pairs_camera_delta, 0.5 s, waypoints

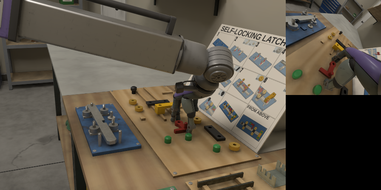R 111 81 821, -3 93 36, -35 -34 87, 67, tips 15 7 122, 23 89 123, 6 89 123, -8 32 78, -18 32 70. Base. Camera 376, 3 -94 -35

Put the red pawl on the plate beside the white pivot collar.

position x=+1 y=+2 z=+2 rotation rx=+0.0 ry=+0.0 rz=-0.1 grip=-16 thumb thumb_x=+0 thumb_y=+9 thumb_z=+0 index index_x=+0 index_y=-8 index_z=+0 middle middle_x=+0 middle_y=-10 middle_z=+0 ring ring_x=+0 ring_y=-1 ring_z=-1 little little_x=+0 little_y=+0 little_z=+1 | base forward=+0 left=+0 turn_left=+0.0
